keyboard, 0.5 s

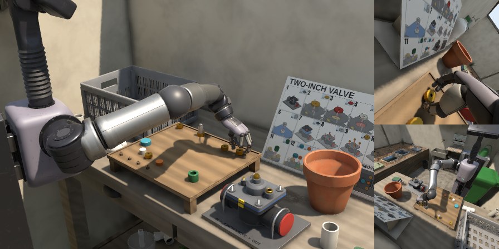R 145 688 1280, 0 100 0, 79 0 -62, 34, tips 12 16 104, 20 63 105, 5 63 105, -8 34 55. Base. Camera 768, -2 42 91, 100 4 0

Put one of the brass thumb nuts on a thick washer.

> f4 x1 thumb 0 1 0 index 0 -2 0 middle 0 -1 0
